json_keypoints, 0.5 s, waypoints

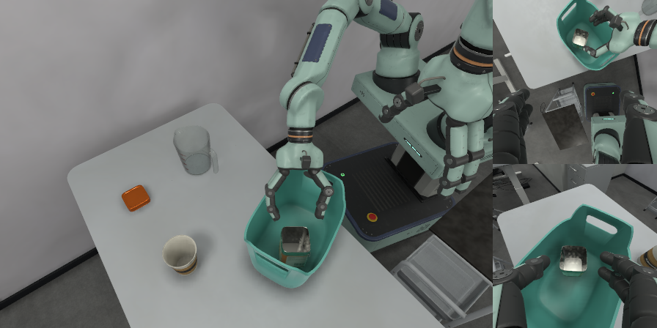R 711 277 197, 24 60 -76, 93 -37 1, 88, tips 0 -56 177, 15 54 178, -15 54 178. L 539 357 456, 0 0 -100, 0 -100 0, 152, tips 0 92 177, 15 -91 178, -15 -91 178. Camera 947 597 884, -19 -58 -79, -94 34 -2
{"right": {"points": [682.0, 205.2, 288.1, 660.9, 297.0, 196.4, 760.9, 257.6, 197.0], "thumb": [0.0, -55.8, 176.7], "index": [15.2, 54.0, 177.9], "middle": [-15.2, 54.4, 177.9]}, "left": {"points": [539.2, 356.8, 576.1, 539.0, 270.5, 456.2, 539.2, 442.8, 456.0], "thumb": [0.0, 92.0, 176.6], "index": [15.2, -90.6, 178.0], "middle": [-15.2, -90.6, 178.0]}}

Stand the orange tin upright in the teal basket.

{"right": {"points": [677.0, 191.0, 331.5, 637.6, 289.4, 239.6, 773.0, 236.5, 239.8], "thumb": [0.0, -76.0, 176.8], "index": [15.2, 73.3, 178.1], "middle": [-15.2, 73.3, 178.1]}, "left": {"points": [539.2, 356.6, 576.1, 539.1, 270.5, 456.1, 539.3, 442.8, 456.1]}}
